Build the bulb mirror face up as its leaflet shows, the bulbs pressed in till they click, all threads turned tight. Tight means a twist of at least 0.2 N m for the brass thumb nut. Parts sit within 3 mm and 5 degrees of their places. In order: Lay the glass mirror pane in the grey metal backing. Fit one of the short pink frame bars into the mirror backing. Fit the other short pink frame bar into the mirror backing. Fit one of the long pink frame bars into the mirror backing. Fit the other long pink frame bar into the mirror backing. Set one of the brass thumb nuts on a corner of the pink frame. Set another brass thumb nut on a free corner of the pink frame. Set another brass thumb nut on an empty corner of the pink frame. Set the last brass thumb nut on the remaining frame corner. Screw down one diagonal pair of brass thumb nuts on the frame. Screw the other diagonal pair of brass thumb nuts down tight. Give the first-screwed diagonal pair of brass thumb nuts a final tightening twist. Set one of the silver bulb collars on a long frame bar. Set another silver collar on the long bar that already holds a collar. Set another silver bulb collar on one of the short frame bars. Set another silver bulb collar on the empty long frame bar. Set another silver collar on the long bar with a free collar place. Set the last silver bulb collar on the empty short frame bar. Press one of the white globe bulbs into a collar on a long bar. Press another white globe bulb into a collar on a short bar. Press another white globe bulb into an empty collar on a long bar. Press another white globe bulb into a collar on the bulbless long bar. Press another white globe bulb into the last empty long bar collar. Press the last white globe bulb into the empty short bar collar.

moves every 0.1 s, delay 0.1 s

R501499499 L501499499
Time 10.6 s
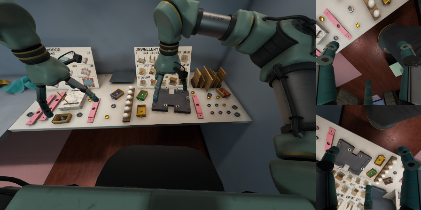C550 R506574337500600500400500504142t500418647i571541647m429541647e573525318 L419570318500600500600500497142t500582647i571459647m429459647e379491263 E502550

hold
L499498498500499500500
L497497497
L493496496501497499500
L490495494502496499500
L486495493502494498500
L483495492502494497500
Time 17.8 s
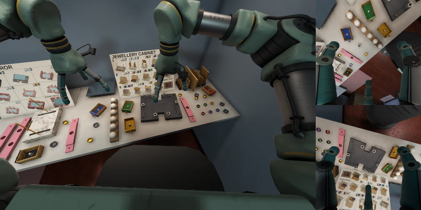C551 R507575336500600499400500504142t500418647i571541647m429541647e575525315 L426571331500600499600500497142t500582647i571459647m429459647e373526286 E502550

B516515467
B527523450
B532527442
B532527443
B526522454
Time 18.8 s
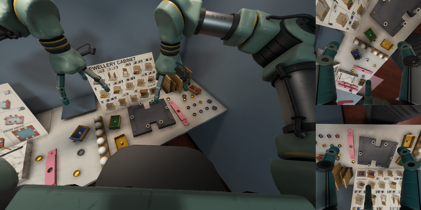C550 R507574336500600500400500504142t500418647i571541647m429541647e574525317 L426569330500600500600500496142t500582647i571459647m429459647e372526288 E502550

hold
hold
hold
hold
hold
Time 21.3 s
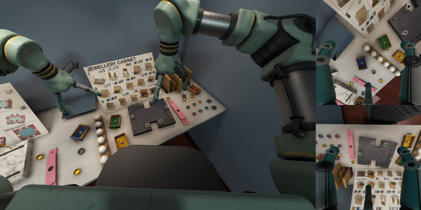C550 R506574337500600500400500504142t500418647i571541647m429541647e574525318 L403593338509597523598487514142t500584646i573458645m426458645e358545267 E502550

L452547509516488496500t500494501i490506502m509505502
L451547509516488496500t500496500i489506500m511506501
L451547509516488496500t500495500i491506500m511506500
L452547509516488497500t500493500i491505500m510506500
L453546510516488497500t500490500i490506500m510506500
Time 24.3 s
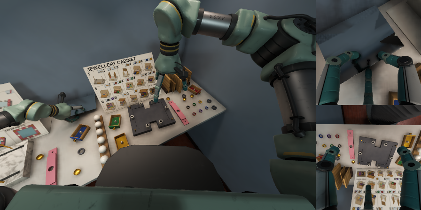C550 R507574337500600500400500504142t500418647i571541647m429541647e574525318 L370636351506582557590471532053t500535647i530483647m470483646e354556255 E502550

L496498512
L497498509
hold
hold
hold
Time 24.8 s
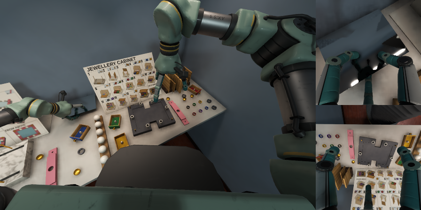C550 R507574337500600500400500504142t500418647i571541647m429541647e574525318 L368636355506582557590471532053t500535647i530483647m470483646e355557258 E502550

Lt500495500i496502500m503502500
Lm504502500
L501498499t500494500i495502500m504502500
Lt500494500i496502500m504502500
Lt500494500i496503500m504502500
Lt500494500i495503500m504502500
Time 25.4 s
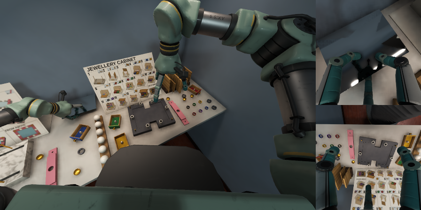C550 R507574337500600500400500504142t500418647i571541647m429541647e574525318 L368636355506582557590471532039t500526647i524486647m476486646e355557258 E502550

Lt500494500i495502500m504502500
Lt500494500i495502500m499500500
Lt500494500i495502500
L501500499500500500500t500493499i495503499
Lt500493499i495503500m501501500
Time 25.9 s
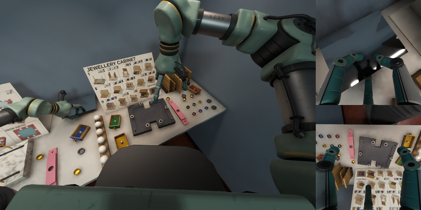C550 R506574337500600500400500504142t500418647i571541647m429541647e574525318 L368636355506581558590471532032t500520648i519489647m475485647e355557258 E502550

Lt500493499i495502500
Lt500493499i495502500
L500501498t500493499i494502499
Lt500493499i494503499m502501499
Lt500493499i494502500
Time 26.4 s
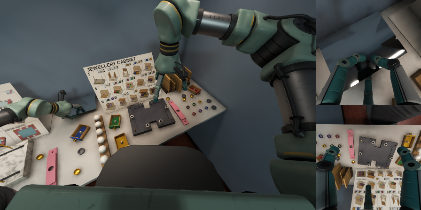C550 R506574337500600500400500504142t500418647i571541647m429541647e573525318 L368635355507581558590470531024t500515648i513493647m474484648e354557258 E502550

Lt500492499i495502500
Lt500492499i495502500
Lt500492498i494502499m502502499
Li494502499
Lt500492496i495502497m508505497
Lt500489494i490504494m513509495
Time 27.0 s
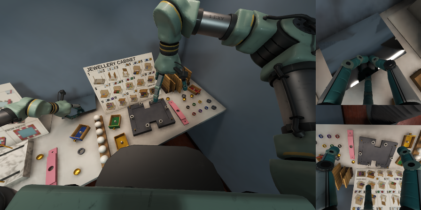C550 R506574337500600500400500504142t500418647i571541647m429541647e573525318 L368635355507580559590470531015t500508647i506498646m473484647e354557257 E502550

Lt500486492i486506490m518511492
Li488506492m517510493
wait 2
L502503493
L503503490
L505503486
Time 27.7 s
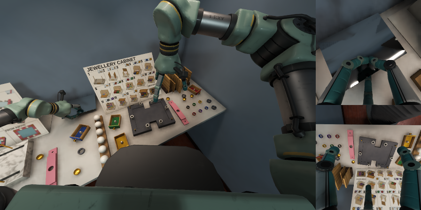C550 R506574337500600500400500504142t500418647i571541647m429541647e573525318 L368635355507580560590470531012t500507646i505498645m475485646e354557257 E502550

L506503485
L506503484
L506503484
L506503484
L506503485
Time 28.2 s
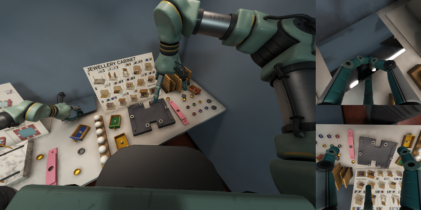C550 R506574337500600500400500504142t500418647i571541647m429541647e573525318 L370635351506580560590470531012t500506646i506497645m475486646e353556253 E502550

L505503488
Lt500490495m515508494
Lt500499498i497502497m511505496
Lt500515501i512493501m502500499
Lt500523501i523487502m497497500
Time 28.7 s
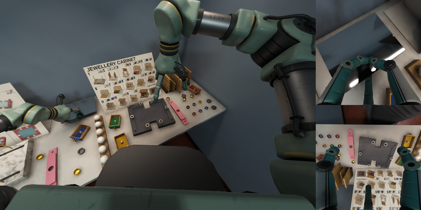C550 R506574337500600500400500504142t500418647i571541647m429541647e573525318 L371635348506580560590470531012t500506646i506497645m474486646e353556251 E502550

Lt500522501i524485502m495496500
Lt500522500i521486501m494496500
Lt500510500i511493500m497498500
Lt500503500i502499500
L502498498i497502500
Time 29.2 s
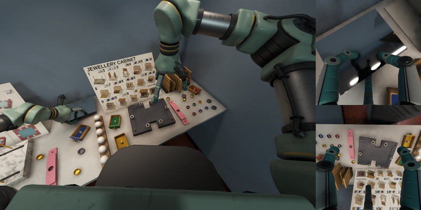C550 R507574337500600500400500504142t500418647i571541647m429541647e574525318 L371636347506582558590471532056t500536646i533481646m470483646e353556252 E502550

L504498494
L506497489
L507496486
L506493486
L505487490
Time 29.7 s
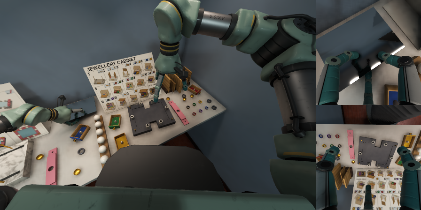C550 R507574337500600500400500504142t500418647i571541647m429541647e574525318 L373636345506582557590471532053t500535646i530483646m470483646e353555250 E502550

L503482494
L502483497
hold
hold
hold
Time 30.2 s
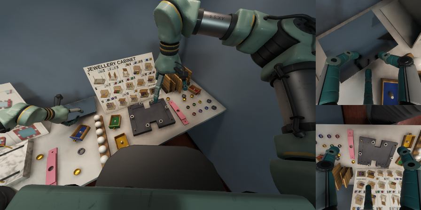C550 R507574337500600500400500504142t500418647i571541647m429541647e574525318 L374631343506582557590471532053t500535646i530483646m470483646e353554246 E502550

hold
L500484499
L500470499500499500500
L500464500500494499500
L501470499499487498500t500505500i505497500m496497500
L501480500498482498500t500514500i512493500m488493500
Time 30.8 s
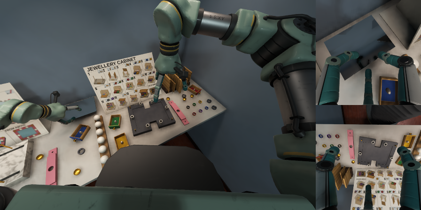C550 R507574337500600500400500504142t500418647i571541647m429541647e574525318 L373625343505582557590471533053t500535646i530483646m470483646e352553244 E502550

L501486501497478497500t500521500i519489500m482490500
L501489502497477497500t500525500i522487500m478487500
L501491501497476497500t500526500i523486500m476487500
L500491501498476497500t500526500i524486500m476486500
L500492500498476497500t500523496i524487495m476487495
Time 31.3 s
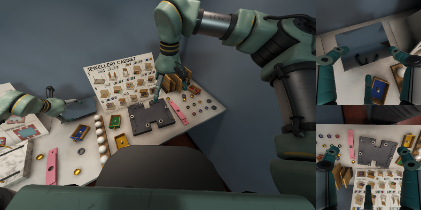C550 R507574337500600500400500504142t500418647i571541647m429541647e574525318 L373619343493584554576469558111t500564647i554468647m446468647e353553247 E502550

L500491501499476496500t500525489i523487489m478487489
L499492501499476496500t500520488i519489487m481489487
L499492502499477496500e503499520
L498492502499477496500t500504496e503498521
L498492503499477496500t500504497e503498521
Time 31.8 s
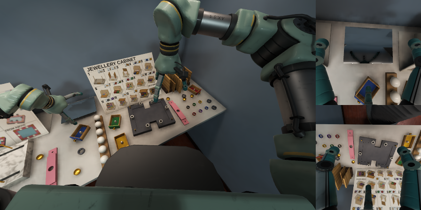C550 R506574337500600500400500504142t500418647i571541647m429541647e574525318 L372616344479586547548467581142t500600635i588449634m412450635e354553254 E502550

L498493502499476496500t500502498e504499522
L498493503499476496500
L497493503500476496500
L497494503500476496500
L496494503501476496500
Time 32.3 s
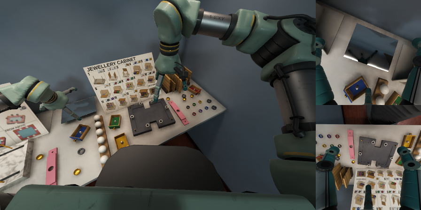C550 R507574337500600500400500504142t500418647i571541647m429541647e574525318 L370614345471588539520466592142t500602632i589449633m411449633e355552260 E502550

L497494503501477497500
L496494503501477497500
L497494503502477497500
L496495504502476496500
L496495504502476496500
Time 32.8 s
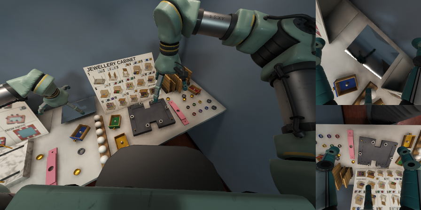C550 R506574337500600500400500504142t500418647i571541647m429541647e574525318 L368612346464589529484464592142t500602632i589449633m411449633e357552267 E502550

L496496504502476496500
L496496503502476497500
L496496504503476497500
L496496503503477498500
L495496504503477498500
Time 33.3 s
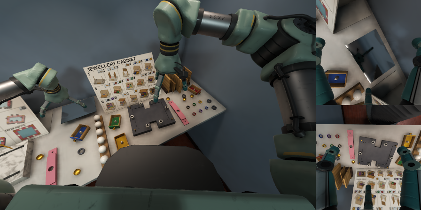C550 R506574337500600500400500504142t500418647i571541647m429541647e574525317 L366611348461590520456463582142t500602632i589449633m411449633e359552272 E502550

L495496503503477498500
L495496504504476498500
L496497504504476498500
L496497504504476498500
L496497504504476499500e508498516
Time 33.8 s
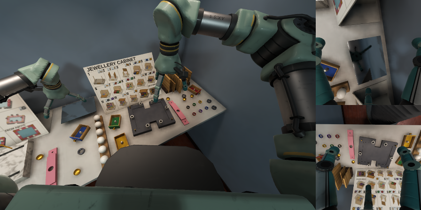C550 R506574337500600500400500504142t500418647i571541647m429541647e574525317 L364611349459591511431462561142t500602632i589449633m411449633e362552277 E502550

L495497504504477499500
L495497503504477499500
L495498503504477499500
L495499503504476500500
L495499504504476500500
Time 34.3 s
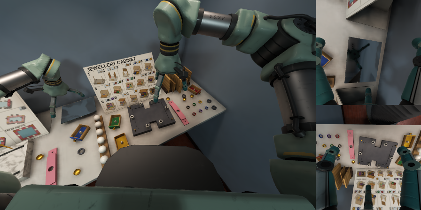C550 R506574337500600500400500504142t500418647i571541647m429541647e574525317 L362610351459591502414461534142t500602632i589449633m411449633e364552282 E502550

L496500504504476501500e510498517
L496500504504476501500e510496515
L496501503504477501500e510495517
L496501503504477501500e510497516
L497503502504477501500e510499516
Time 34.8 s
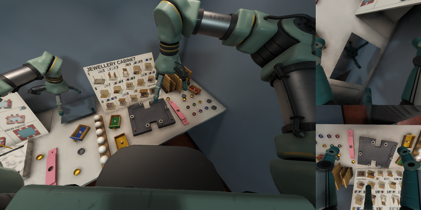C550 R506574337500600500400500504142t500418647i571541647m429541647e574525317 L359611353460591493409460501142t500602632i589449633m411449633e368551287 E502550

L498504502504476502500
L499505501504476502500
L500506500503477502500e511501515
L500512499502484502500
L501516499501491501500
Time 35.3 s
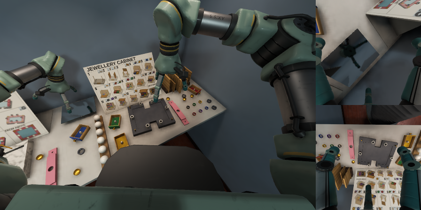C550 R506574337500600500400500504142t500418647i571541647m429541647e574525317 L358613354461591485414459470142t500602632i589449633m411449633e371551292 E502550

L501514499
hold
hold
hold
hold
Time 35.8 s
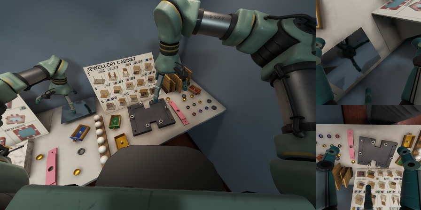C550 R506574337500600500400500504142t500418647i571541647m429541647e574525317 L358618354462591483417458463142t500602632i589449633m411449633e372553294 E502550

hold
hold
L501498498
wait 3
L499513498500498501500
L497528498500496501500
L497539497500495501500
L497539498501495500500
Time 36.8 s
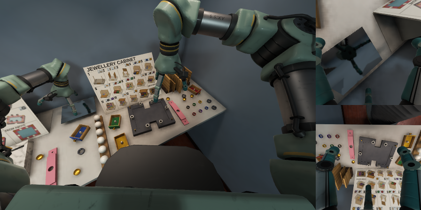C550 R506574337500600500400500504142t500418647i571541647m429541647e573525317 L357623353462591482418458461142t500602632i589449633m411449633e373555294 E502550

L498533498
L500525498
L501515498
hold
hold
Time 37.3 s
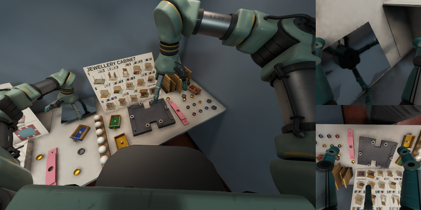C550 R506574337500600500400500504142t500418647i571541647m429541647e574525317 L357636353463591481420458458142t500602632i589449633m411449633e375562296 E502550

hold
hold
Lt500492507i493504506m507504506
Lt500489509i490506508m510506508
L501498499t500488509
Lt500487508i504497496m502501501
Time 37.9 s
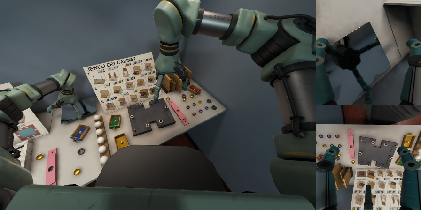C550 R506574337500600500400500504142t500418647i571541647m429541647e573525317 L357636353463591481420458458142t500592641i585452638m416453638e375563296 E502550

Lt500489506
Lt500491504
Lt500493502
Lt500495500
hold
Lt500500499
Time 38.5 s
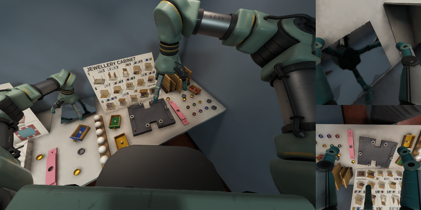C550 R506574337500600500400500504142t500418647i571541647m429541647e574525317 L357636353463591481420458458142t500577647i589448633m417453638e375563296 E502550

Lt500502500
hold
Lt500503500
Lt500505498i493505505m510505505
Lt500494502i481511512m522512510
Lt500480504i469518514m536520511
Lt500477505i466519514m538520510
Lt500484502i465516512
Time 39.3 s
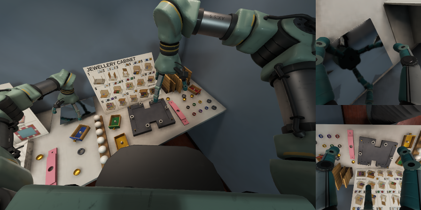C550 R506574337500600500400500504142t500418647i571541647m429541647e573525317 L357636353463591481420458458142t500568649i586457637m423464643e375563296 E502550

Lm536511507
hold
hold
hold
hold
hold
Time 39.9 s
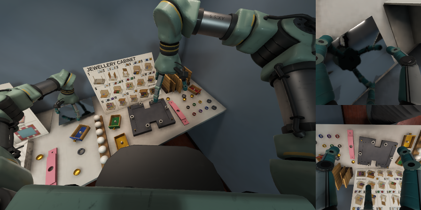C550 R506574337500600500400500504142t500418647i571541647m429541647e574525317 L357636353463591481420458458139t500557650i585461638m424470644e375563296 E502550

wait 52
R520499498 L501483499
R540499497 L501466499
R557499496 L501445499
R564499495 L503432498
R564499495 L503425497
R560499496 L501424497
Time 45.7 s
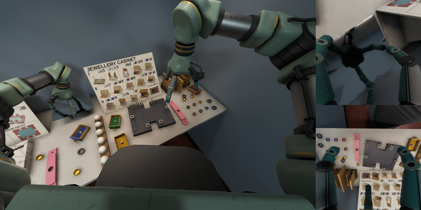C550 R523574336500600500400500504142t500418647i571541647m429541647e591525311 L357620353462591481420458458139t500557650i585461638m424470644e372553294 E502550

R543499497 L501424498e504454503
L501424499e508450503
R509499499 L502423499e511448504
L503424498500501500500
L509435497500506500500
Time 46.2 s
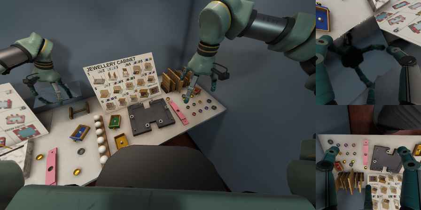C550 R536574336500600500400500504142t500418647i571541647m429541647e599526306 L357593353462591481420458458139t500557650i585461638m424470644e373537293 E502550

L517448497500513500500
L525464497499519500500
L529474497499523501500
L532482496500524501500
L534487496500525500500
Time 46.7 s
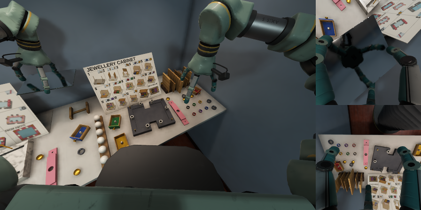C550 R536575336500600500400500504142t500418647i571541647m429541647e599526306 L364574353459590489413457476139t500557650i585462638m424470644e373524289 E502550

L536491496500525499500
L536493496500525499500
L536495496500525500500
L536496496500525500500
L537497496500525500500
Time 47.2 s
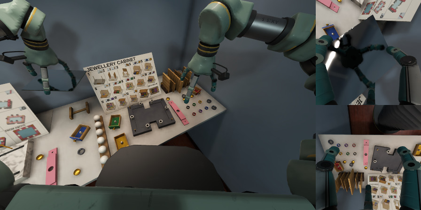C550 R536575336500600500400500504142t500418647i571541647m429541647e599526306 L376571352457590503410457504139t500557650i585462638m424470644e372523286 E502550

L536498496500524499500
L536498497500525499500
L536498497500525500500
L536497496500525500500
L536497496500525500500
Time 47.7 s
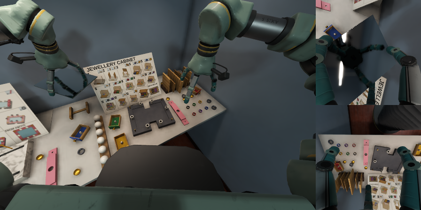C550 R536575336500600500400500504142t500418647i571541647m429541647e599526306 L390571352461590517417457534139t500557650i585462638m424470644e371524285 E502550

L536497496499525500500
L536498497499525499500
L535498497499525499500
L535498497500525499500
L535498496500525500500
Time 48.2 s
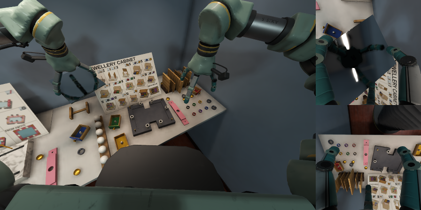C550 R536575336500600500400500504142t500418647i571541647m429541647e599526306 L406571351470590530436457564139t500557650i585462638m424470644e371524286 E502550

L535497496500525500500
L535497496500525500500
L536497497500525500500
L536498497500525500500
L535498497500525500500
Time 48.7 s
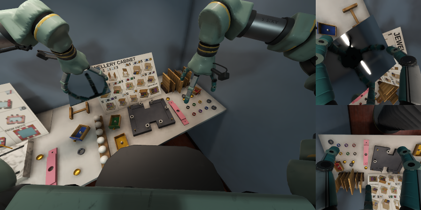C550 R536575336500600500400500504142t500418647i571541647m429541647e599526306 L418571350480590538459457580139t500557650i585462638m424470644e372524288 E502550

L535498497500525500500
L535498497500525499500
L535498497499525499500
L535497497499525500500
L534497497500525500500
